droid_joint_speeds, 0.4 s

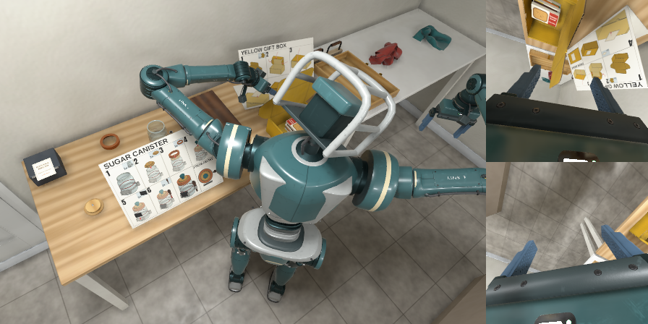R joints 7 114 7 101 116 -99 13, 346 -461 401, 0 0 -100, 0 100 0, 110. L joints 131 65 -126 128 -101 42 -144, 470 180 329, 59 -40 -70, 56 83 0, 85. Torso joints 450. Base. Camera -498 112 1159, 57 7 -82, 22 -97 7

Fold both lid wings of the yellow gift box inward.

[0.15, -0.07, -0.16, 0.03, -0.05, 0.06, 0.03, 0.00, 0.00, 0.00, 0.00, 0.00, 0.01, 0.00, 0.00, 0.23, -0.002, 0.000, 0.000, 0.000]
